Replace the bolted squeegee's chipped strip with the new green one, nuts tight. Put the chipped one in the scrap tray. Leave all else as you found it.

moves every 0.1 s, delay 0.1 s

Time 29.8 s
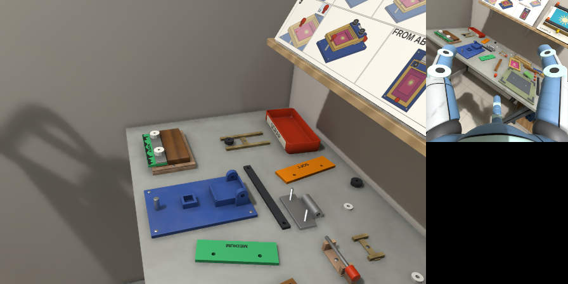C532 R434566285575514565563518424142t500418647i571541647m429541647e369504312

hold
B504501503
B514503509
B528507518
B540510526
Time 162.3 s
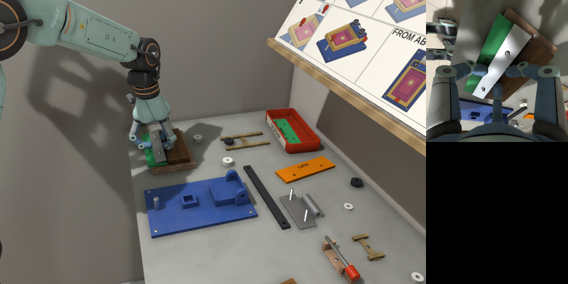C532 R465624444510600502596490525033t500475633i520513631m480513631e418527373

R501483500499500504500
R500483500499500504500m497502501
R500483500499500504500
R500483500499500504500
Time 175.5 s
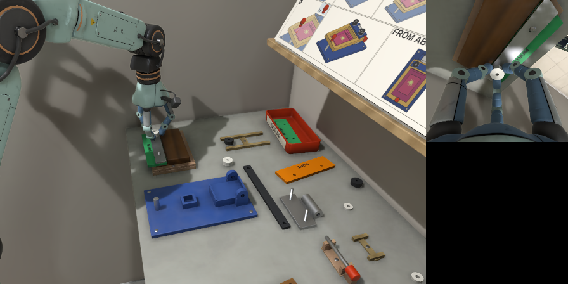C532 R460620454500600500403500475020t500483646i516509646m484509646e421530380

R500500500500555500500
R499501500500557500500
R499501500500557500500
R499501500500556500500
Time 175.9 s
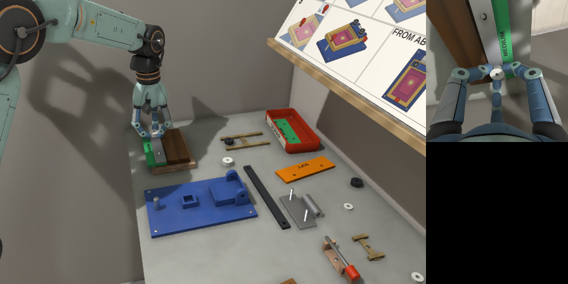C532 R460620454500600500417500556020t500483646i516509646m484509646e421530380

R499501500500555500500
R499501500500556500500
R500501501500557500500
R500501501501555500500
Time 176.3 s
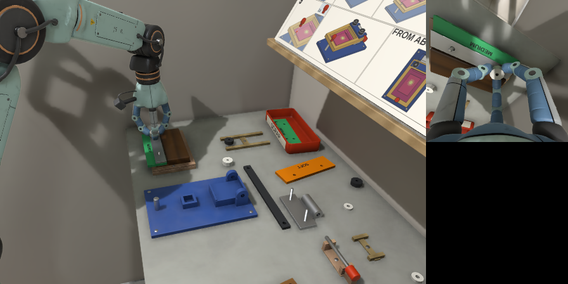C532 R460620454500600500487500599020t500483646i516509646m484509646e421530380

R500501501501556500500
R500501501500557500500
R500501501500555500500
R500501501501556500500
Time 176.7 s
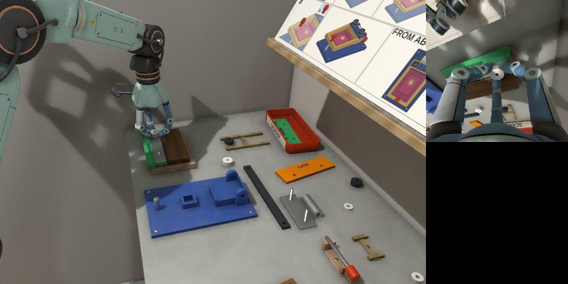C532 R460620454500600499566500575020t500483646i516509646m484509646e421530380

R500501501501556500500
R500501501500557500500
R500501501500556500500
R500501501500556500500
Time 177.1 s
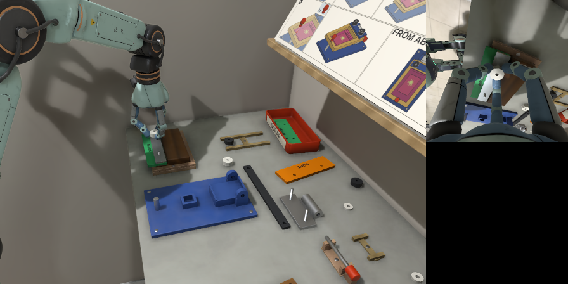C532 R460620454500600500599500490020t500483646i516509646m484509646e421530380

R500501501501555500500
R500501501501555499500
R501501500500555500500
R501501500500556500500
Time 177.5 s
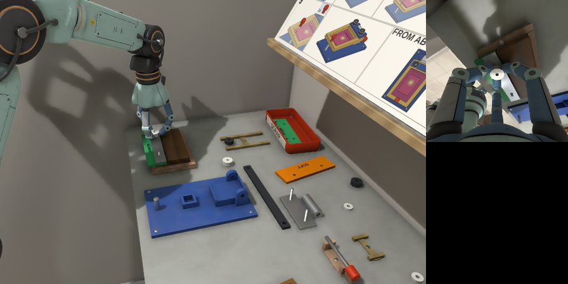C532 R460620454500600500567500426020t500483646i516509646m484509646e421530380

R500501500500556500500
R500501500500556500500
R501501500500551500500
R500501500500532499500
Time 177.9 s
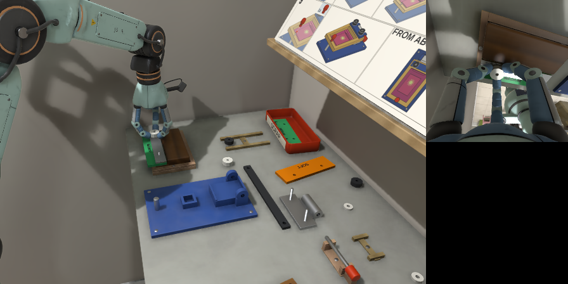C532 R460620454499600500480500402020t500483646i516509646m484509646e421530380

R500501500500511499500
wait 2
Rt500510495i490493495m511493494
R500500500500499500500t500503499i497498499m504498499
R500500500500498500500t500499500i501501500m499500500
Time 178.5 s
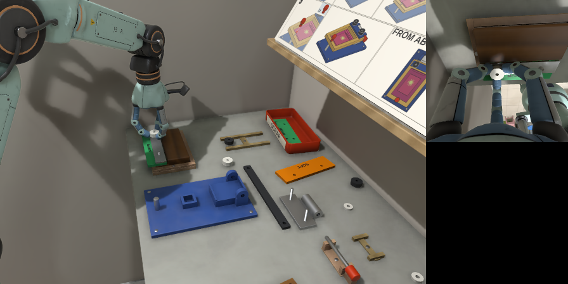C532 R460620454500600500470500405020t500483646i516509646m484509646e421530380

R500501500500494500500t500497500i503502500m497502500
R500501500500475500500t500495500i504502500m496502500
R500500500500455500500
R500499500500446500500i502501500
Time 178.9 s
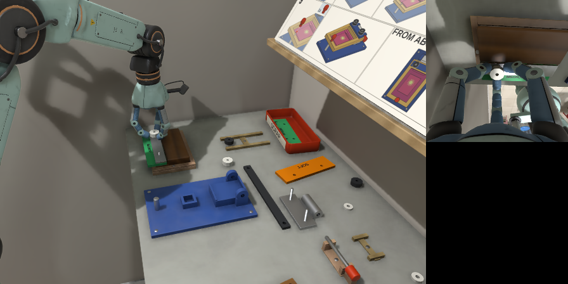C532 R460620454500600500486500401026t500480646i519511646m481510646e421530380

R500499500499445500500t500498500m499501500
R500500500499444500500t500498500i501500500m499501500
R500500500500445500500
R500500500500444500500i501501500
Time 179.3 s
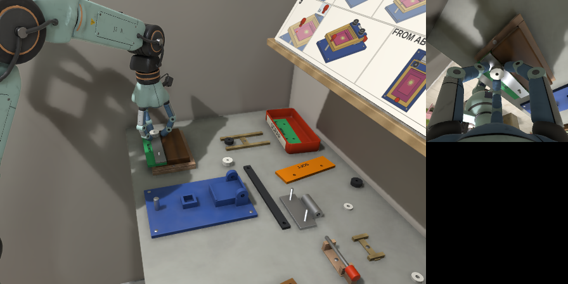C532 R460620454500600500572500431032t500476646i521512646m479512646e421530380

R500500500500445500500
R500500500499445500500
R500500500499444500500
R500500500500443501500
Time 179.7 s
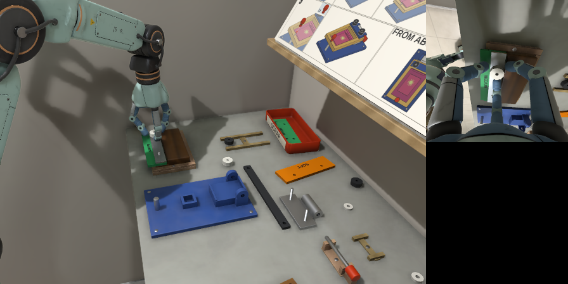C532 R460620454500600500600500507034t500475646i522513646m479512646e421530380

R500500500500444501500
R500500500500444500500
R500500500500444500500
R500500500499444500500
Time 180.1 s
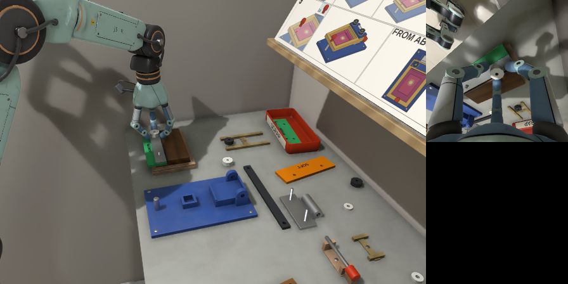C532 R460620454500600500569500573034t500475646i522513646m479512646e421530380

R500500500499444500500
R500500500500445500500
R500500500500444500500
R500500500500444500500
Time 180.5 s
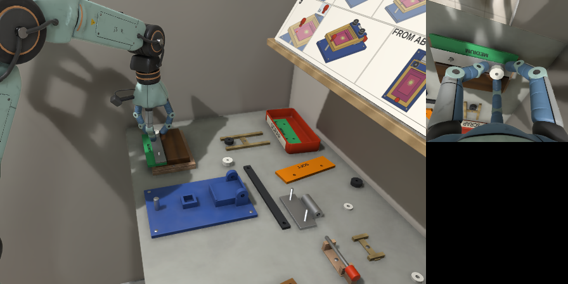C532 R460620454500600500491500600034t500475646i522513646m479512646e421530380

R500500500500443500500
R500500500500443500500
R500500500500444500500
R500500500500444500500
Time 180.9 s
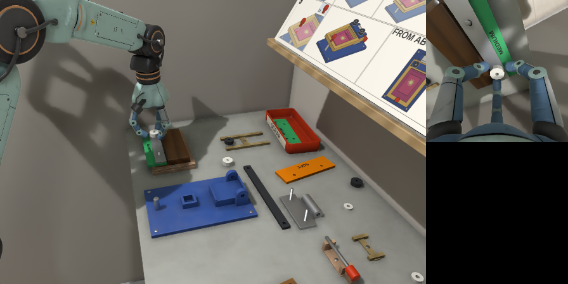C532 R460620454500600500419500559034t500475646i522513646m479512646e421530380

R500500500500443499500
R500500500500444499500
R500500500499445500500
R500500500499445500500
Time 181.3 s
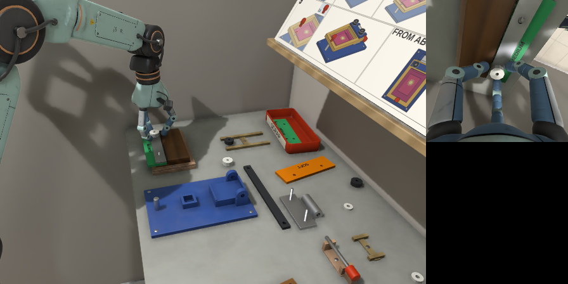C532 R460620454500600500403500478034t500475646i522513646m479512646e421530380

R500500500500448500500
R500500500500467500500
hold
hold
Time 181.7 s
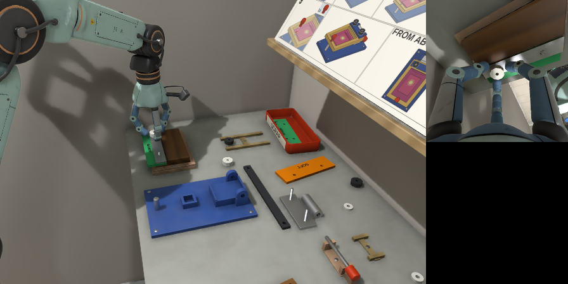C532 R460620454500600500439500421034t500475646i522513646m479512646e421530380

hold
Rt500505500i497498500m504498500
R499500500
R499500500500501500500m504498500
Rt500505500i497498500m504498500
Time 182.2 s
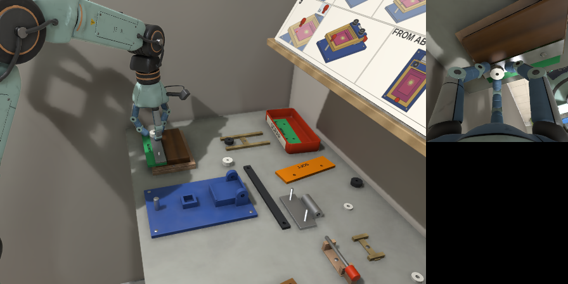C532 R460620454500600500440500420029t500479646i520512646m481511646e421530380

R500500500500501500500t500505500i497498500m504498500
R500500500500505500500t500499500i497498500m504498500
R500500500500524500500t500499500i499499501m500499500
R500500500500544500500t500506498i495497498m506496497
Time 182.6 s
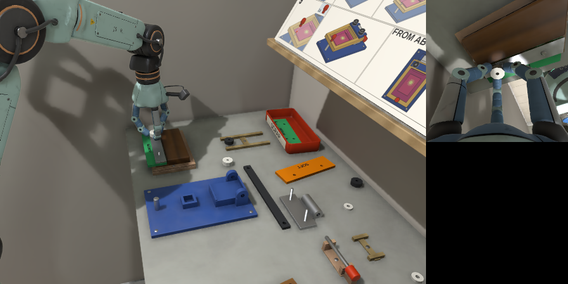C532 R460620454500600500437500422023t500481647i518510647m484510647e421530380

R500500500501554500500t500513495i489494494m511493493
R500500500501556500500t500516493i484491491m516490491
R500500499500556500500
R500500500500556500500
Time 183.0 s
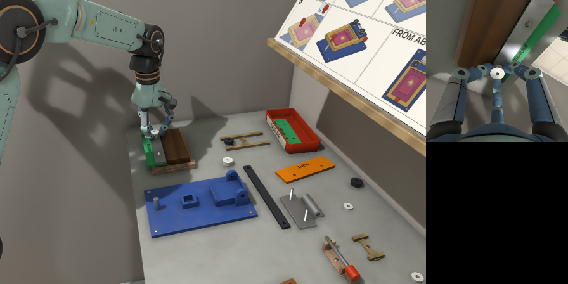C532 R460620454500600500401500485020t500482647i516509646m485508646e421530380

R500499500500556500500m515492492
R499499500500555500500
R499499500501556500500
R499499500501555500500
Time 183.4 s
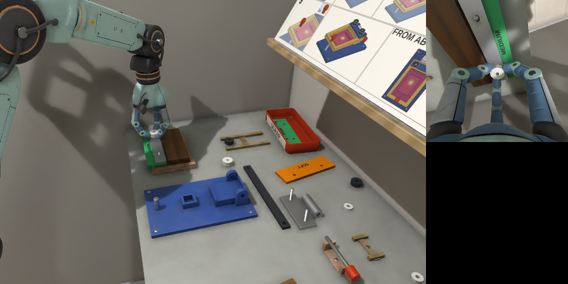C532 R460620454500600500431501572020t500482647i516509646m485508646e421530380

R499499500500556500500
R499499500500555500500
R499499500501555500500
R499499501501556500500
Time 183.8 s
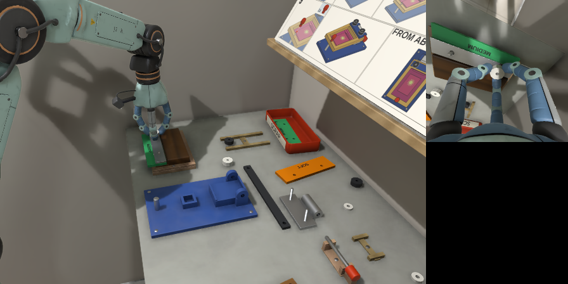C532 R460620454501600499508500600020t500482647i516510646m485508646e421530380

R499499501501557500500
R499499501501556500500
R500499501501555500500
R500499501500556500500
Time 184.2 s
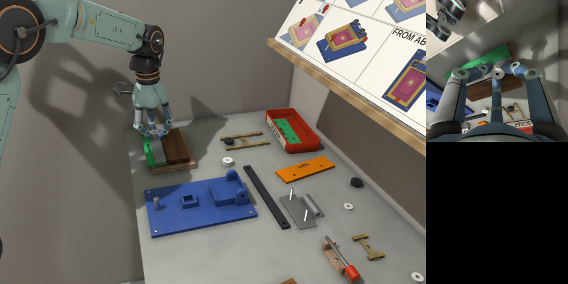C532 R460620454500600500580500560020t500482647i516510646m484508646e421530380

R500499501500556500500
R500499501501555500500i487490492m516493492
R500499501501556500500
R500499501501557500500
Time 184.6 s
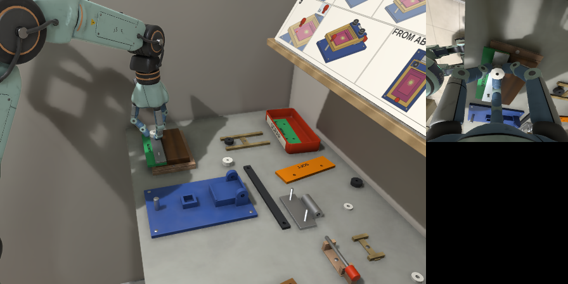C532 R460620454500600499600500490020t500482647i516510646m485508646e421530380

R500499501501556500500
R500499501500555500500
R500499501500556500500
R500499500500555499500i485490491m515491492
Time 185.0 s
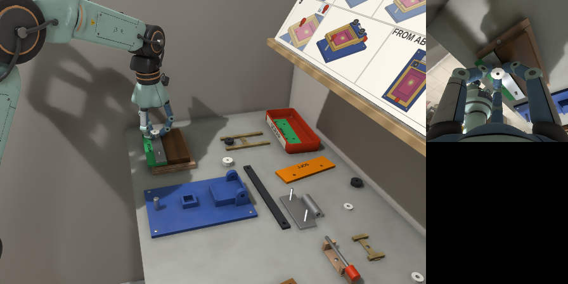C532 R460620454499600500558500419020t500483646i517510646m486509646e421530380

R500499500500555499500
R500500500500553500500
R500500500500533500500
hold
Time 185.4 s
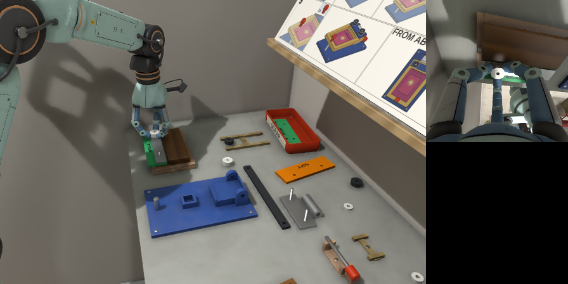C532 R460620454500600500474500403020t500483646i517509646m486509646e421530380

Rt500511495i486492492m511492493
Rt500508496i489493494m509493495
Rt500506497i491495495m507495496
Rt500502499i497498499m503498499
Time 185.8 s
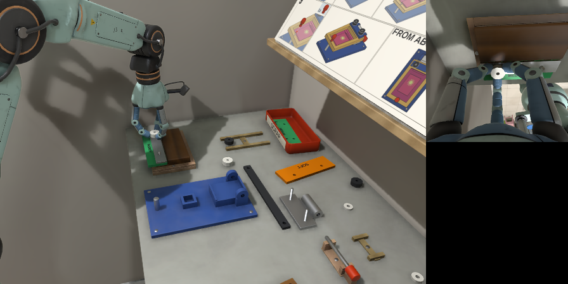C532 R460620454500600500470500404020t500482646i517510646m485509646e421530380

Rt500499500i501500500m500501500
R500499500500499500500t500498500i503501500m498502500
R500499500500495500500t500496500i504502500m496503500
R500499500500476500500t500494500i505503500m494503500
R500500500500455500500i503502500
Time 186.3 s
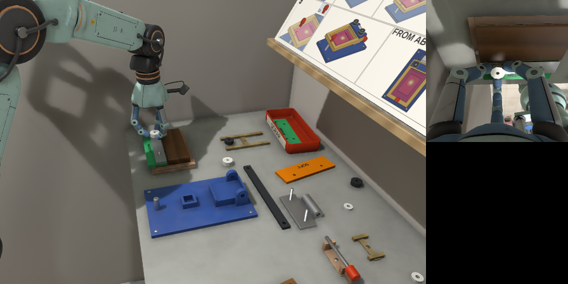C532 R460620454500600500474500404026t500480647i520511646m483511646e421530380

R500500500500447500500i501501500
R500500500500445500500
R500500500500444500500
R500500500500445500500
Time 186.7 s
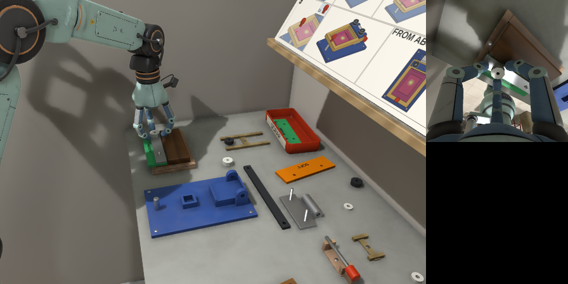C532 R460619454500600500547500412035t500475647i523513646m478513647e421530380

R500500500499444500500
R500500500499445500500
R500500500500444500500
R500500499500445500500
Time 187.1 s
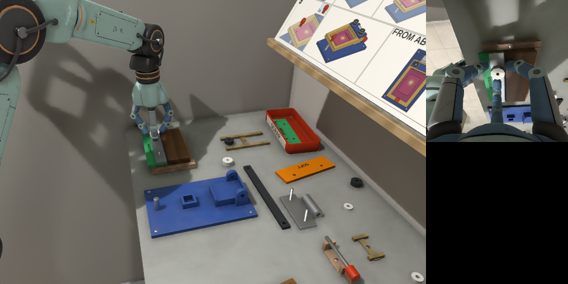C532 R460619454500600500599500487035t500475647i522513646m478513647e421530380

R500500499499444500500
R500500500499443500500
R500500501500444500500
R500500500500445500500
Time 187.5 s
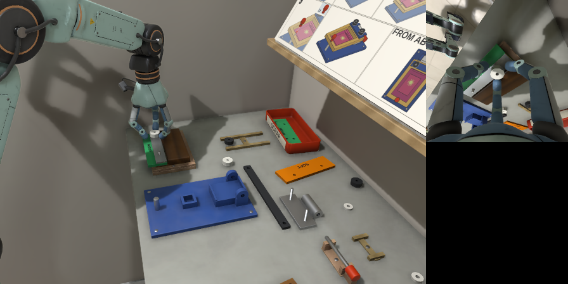C532 R460619454500600500575500566035t500475647i522513646m478513647e421530380

R500500500499445500500
R500500500499444500500
R500500500499444500500
R500500500500445500500
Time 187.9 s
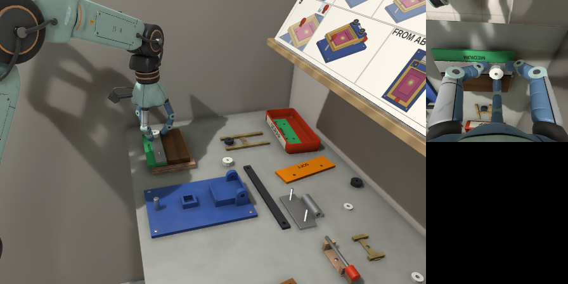C532 R460619454500600500501500600035t500475647i522513646m478513647e421530380

R500500500500444500500
R500500500499443500500
R500500500499444500500
R500500500500445500500
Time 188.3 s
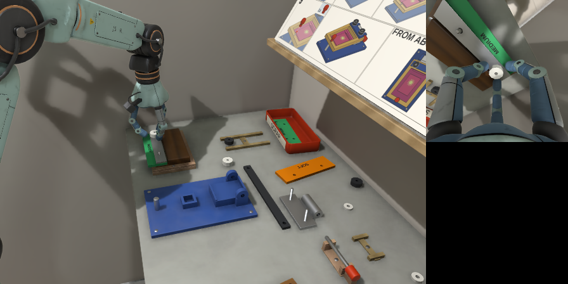C532 R460619454500600500426500567035t500475647i522513646m478513647e421530380

R500500500500444500500
R500500500500445500500
R500500500500444500500
R500500500499445500500
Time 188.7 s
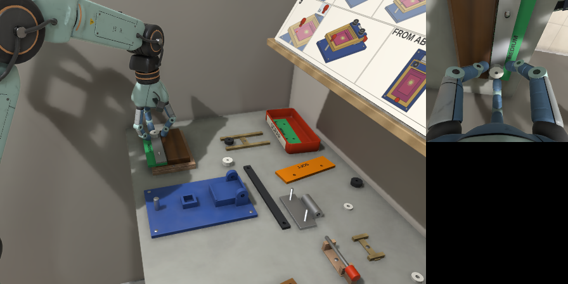C532 R460619454500600500401500489035t500475647i522513646m478513647e421530379

R500500500499444500500
R500500500500449500500
R500500500500468500500
R500500500500488500500
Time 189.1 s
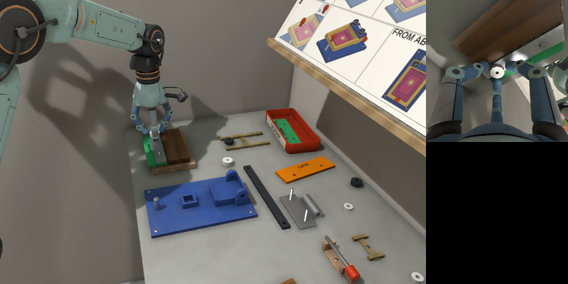C532 R460619454500600500437500422035t500475647i522513646m478513647e421530380

hold
hold
R500500499500501500500t500506500i496498500m504497500
R501500499
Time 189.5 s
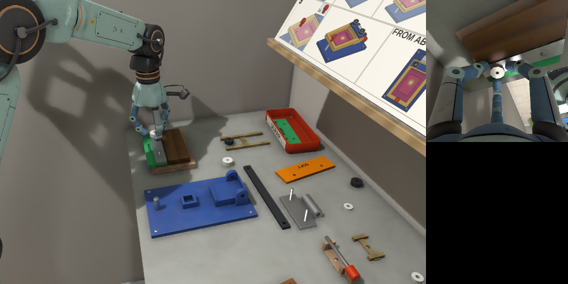C532 R460619454500600500441500419035t500475647i522513646m478513647e421530380

R501500500500501500500t500506500i496498500m504497500
Rt500506500i496498500m505497500
R500500500500501500500t500506500i496498500m505497500
R500500500500505500500t500500499i498499500m505497500
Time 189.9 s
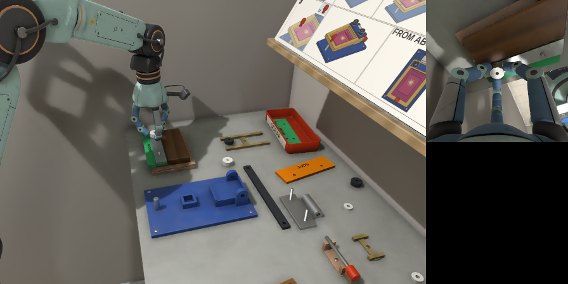C532 R460619454500600500440500420024t500481647i518510647m483510647e421530380

R499500500500524500500t500504498i496498498m504498498
R499501500500545500500t500509495i490494495m510494494
R500501500500554500500t500515493i484491491m515491490
R500500500500556500500t500515493i483491491m515490491
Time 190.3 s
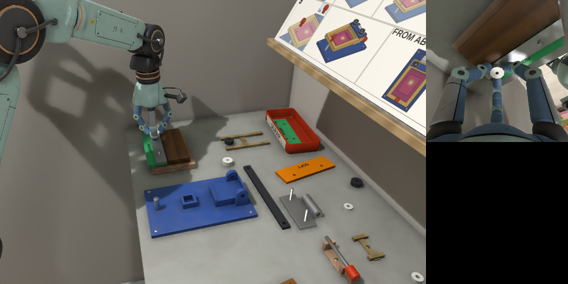C532 R460620454500600500411500455021t500482647i517509646m485509647e421530380

R500500500501556500500
R500499500501556500500i484492492
R500499500500555500500
R500499500500556500500
